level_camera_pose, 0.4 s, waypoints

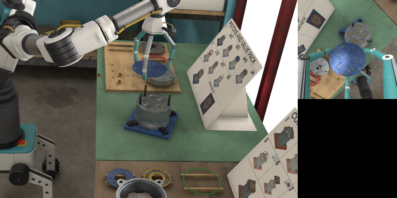R 72 737 1389, -1 100 1, -97 0 -25, 119, tips 0 -66 199, 57 33 200, -58 34 200. Base. Camera 908, 5 53 85, 100 -9 0
R518684597499600501403500475119t500500500i500500500m500500500 B500500500

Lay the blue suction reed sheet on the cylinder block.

R524690575500600501411500455104t500503500i497498500m504497500
